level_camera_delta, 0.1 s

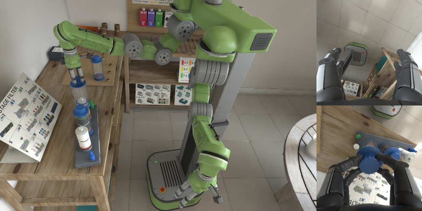R -372 645 855, 0 100 0, 48 0 -88, 28, tips 18 -22 146, 18 22 145, -18 22 146, -18 -23 146. L 199 744 328, 0 100 0, -92 0 -40, 126, tips 18 74 147, 18 -74 147, -18 -74 147, -18 74 147. Base. Camera 965, 5 68 73, 100 -8 0

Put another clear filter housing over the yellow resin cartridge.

R500535500500500500485t500512496i501481492m501480493r501521492 L500500500 B500500500
